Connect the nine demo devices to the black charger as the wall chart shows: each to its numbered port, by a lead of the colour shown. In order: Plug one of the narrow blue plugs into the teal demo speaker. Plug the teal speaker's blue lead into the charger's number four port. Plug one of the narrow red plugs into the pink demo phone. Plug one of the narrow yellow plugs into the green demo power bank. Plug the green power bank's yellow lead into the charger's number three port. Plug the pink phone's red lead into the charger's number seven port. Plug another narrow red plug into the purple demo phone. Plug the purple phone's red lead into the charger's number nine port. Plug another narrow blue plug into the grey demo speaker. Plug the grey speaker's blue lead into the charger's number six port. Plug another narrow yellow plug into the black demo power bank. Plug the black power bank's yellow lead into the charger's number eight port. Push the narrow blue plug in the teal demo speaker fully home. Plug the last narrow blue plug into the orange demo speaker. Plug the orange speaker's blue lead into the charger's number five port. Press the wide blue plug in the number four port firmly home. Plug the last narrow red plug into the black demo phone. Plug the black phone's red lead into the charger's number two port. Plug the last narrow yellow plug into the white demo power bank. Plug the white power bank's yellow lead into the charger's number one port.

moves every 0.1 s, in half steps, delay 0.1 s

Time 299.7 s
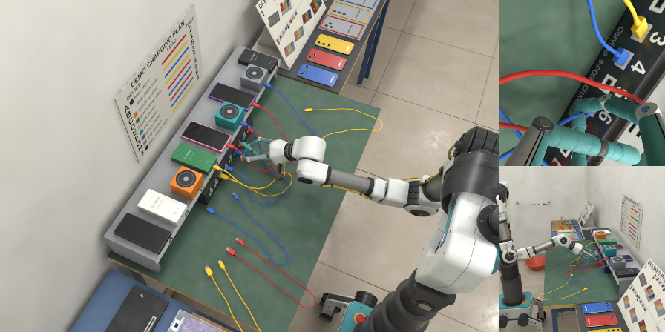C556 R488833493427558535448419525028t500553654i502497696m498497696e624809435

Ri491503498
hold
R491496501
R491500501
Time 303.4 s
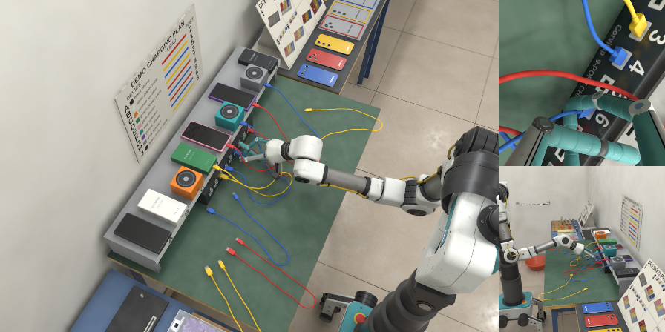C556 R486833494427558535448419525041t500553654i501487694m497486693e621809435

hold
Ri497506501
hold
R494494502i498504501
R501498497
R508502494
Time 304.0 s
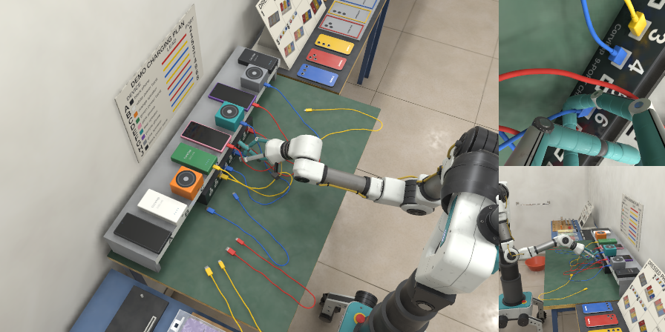C556 R486833494426558535448418525042t500553654i502486694m498486693e621809435

R515506490
R519508489
R523508487
R523508487
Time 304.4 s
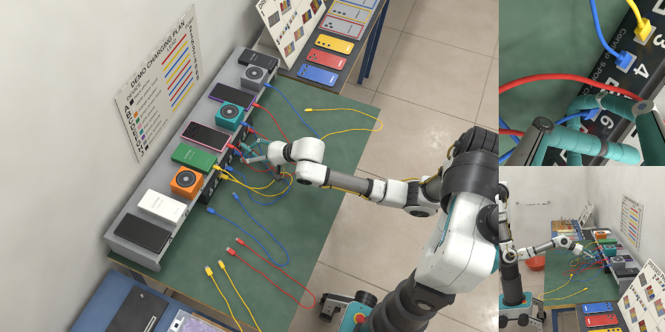C556 R488834493426558535448418525036t500553654i504492696m496491695e625809433

R517506489
hold
hold
hold
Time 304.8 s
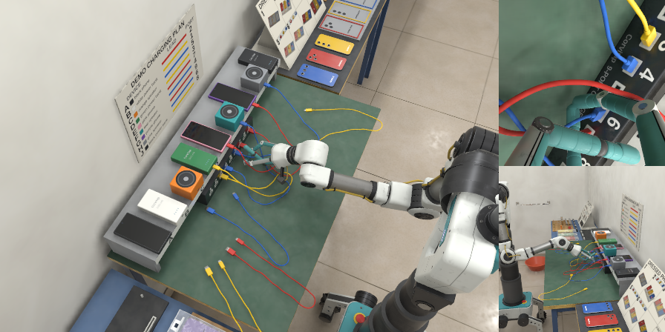C556 R490835492426557535448418525036t500553654i505492696m496491695e627810432

Ri505513502m494515504
hold
Ri506511502m493512503
Ri508506501m493506501
Ri506504501
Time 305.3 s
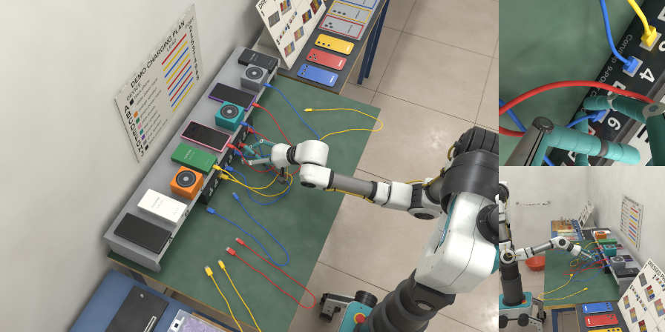C556 R490835492426557535448418525039t500553654i510505699m489506699e627810432

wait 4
Ri502502500m498501500
hold
hold
hold
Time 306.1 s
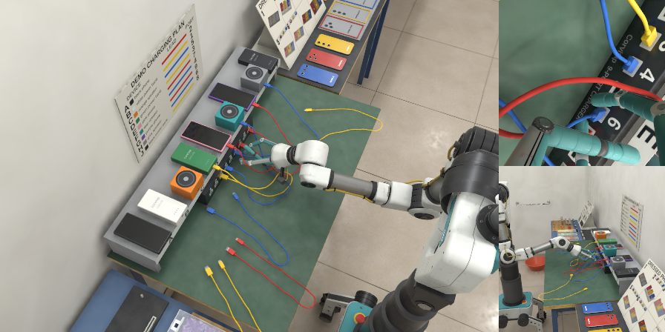C556 R490835492426557535448418525049t500553654i517510699m483510700e627810432

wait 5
R502482496
R505464494
R525446490
R549436486
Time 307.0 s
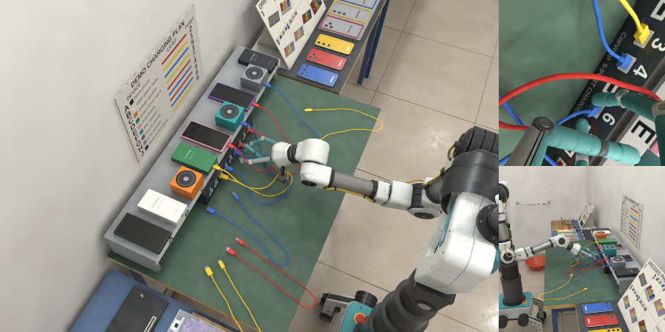C556 R491831491426557535448418525049t500553654i517510699m483510700e627809433

R573432479
R588430473
R599434471500498500500
R607442475500496500500
